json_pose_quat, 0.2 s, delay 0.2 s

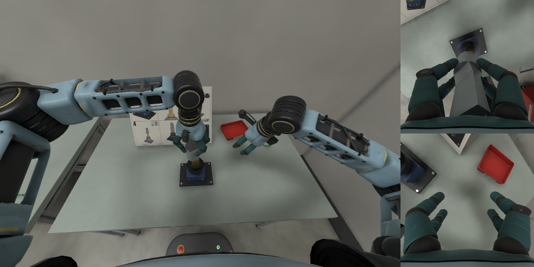R 442 -201 197, 39 8 -92, 66 -72 22, 79, tips 19 -48 131, 19 48 131, -19 48 131, -19 -48 131. L 402 8 224, 2 0 -100, -35 -94 -1, 30, tips 19 23 130, 19 -23 131, -19 -22 131, -19 23 131. Base. Camera 132 -7 606, 66 -3 -75, -5 -100 0
{"right": {"position": [0.442, -0.201, 0.197], "rotation": [0.039, 0.906, 0.372, 0.198], "gripper": 0.079, "thumb": [0.019, -0.048, 0.131], "index": [0.019, 0.048, 0.131], "middle": [-0.019, 0.048, 0.131], "ring": [-0.019, -0.048, 0.131]}, "left": {"position": [0.402, 0.008, 0.224], "rotation": [0.002, -0.984, 0.177, -0.009], "gripper": 0.030, "thumb": [0.019, 0.023, 0.130], "index": [0.019, -0.023, 0.131], "middle": [-0.019, -0.022, 0.131], "ring": [-0.019, 0.023, 0.131]}, "base": [0.000, 0.000, 0.000]}

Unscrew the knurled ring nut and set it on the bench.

{"right": {"position": [0.417, -0.075, 0.193], "rotation": [0.008, 0.948, 0.307, 0.079], "gripper": 0.080}, "left": {"position": [0.424, 0.111, 0.233], "rotation": [0.028, -0.903, 0.417, -0.097], "gripper": 0.014, "thumb": [0.018, -0.004, 0.118], "index": [0.020, 0.017, 0.108], "middle": [-0.018, 0.017, 0.109], "ring": [-0.018, -0.018, 0.108]}}
